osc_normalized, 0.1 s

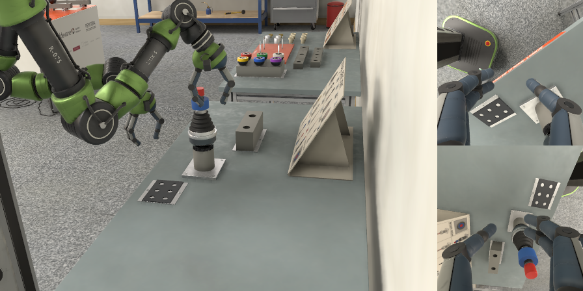R 512 -38 280, 0 0 -100, -97 24 0, 43, tips 0 -30 146, 12 30 147, -12 29 146. L 343 191 101, 0 0 -100, 95 31 0, 50, tips 0 35 146, 12 -33 147, -12 -33 147. Base. Camera 224 -1252 706, 22 88 -41, 96 -26 -5

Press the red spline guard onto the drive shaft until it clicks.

[0.000, 0.000, 0.000, 0.000, 0.000, 0.000, 0.33, 0.000, 0.000, 0.000, 0.000, 0.000, 0.000, 0.000, 0.000, 0.000, 0.000, 0.000, 0.000, 0.000, 0.000, 0.000, 0.20, 0.000, 0.000, 0.000, 0.000, 0.000, 0.000, 0.000, 0.000, 0.000, 0.000, 0.000, 0.000]
